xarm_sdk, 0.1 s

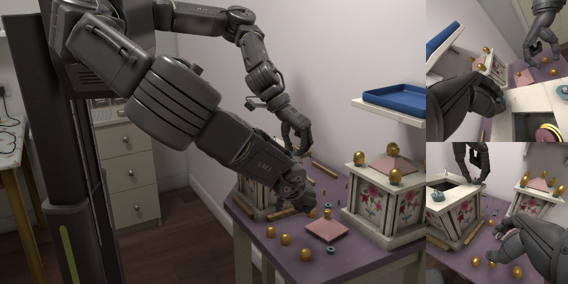R 448 -140 94, -29 40 -87, 87 49 -6, 33, tips 12 17 105, 20 62 105, 5 62 105, -8 34 56, -17 33 50. L 486 9 165, 3 0 -100, -83 55 -2, 11, tips 12 -27 104, 20 -51 105, 5 -50 105, -8 -36 47, -18 -35 43. Base. Camera 352 -877 555, -8 92 -37, 100 6 -6
right.set_servo_cartesian([448.2, -139.8, 93.7, -175.9, -29.2, 117.2])
right.set_gripper_position(344)
right.move_thumb(12.2, 16.5, 104.8)
right.move_index(19.9, 61.8, 105.4)
right.move_middle(5.3, 61.6, 104.9)
right.move_ring(-8.0, 34.1, 55.8)
right.move_little(-17.5, 33.2, 50.1)
left.set_servo_cartesian([486.1, 8.6, 164.6, -178.6, 0.9, -123.4])
left.set_gripper_position(116)
left.move_thumb(12.5, -27.3, 104.2)
left.move_index(19.9, -51.3, 105.0)
left.move_middle(4.9, -50.5, 104.7)
left.move_ring(-8.1, -35.7, 47.3)
left.move_little(-18.4, -34.7, 43.2)
base.move(0.0, 0.0, 0.0)

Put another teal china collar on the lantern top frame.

right.set_servo_cartesian([448.5, -139.8, 93.6, -175.9, -29.2, 117.2])
right.set_gripper_position(347)
right.move_thumb(12.3, 16.5, 104.8)
right.move_index(19.7, 62.3, 105.4)
right.move_middle(5.3, 61.5, 104.9)
right.move_little(-17.3, 33.2, 50.2)
left.set_servo_cartesian([486.4, 8.6, 164.4, -178.6, 0.9, -123.4])
left.set_gripper_position(100)
left.move_index(19.8, -51.4, 105.0)
left.move_ring(-8.2, -35.0, 47.9)
left.move_little(-18.1, -34.8, 43.3)
base.move(0.1, 0.1, 0.0)
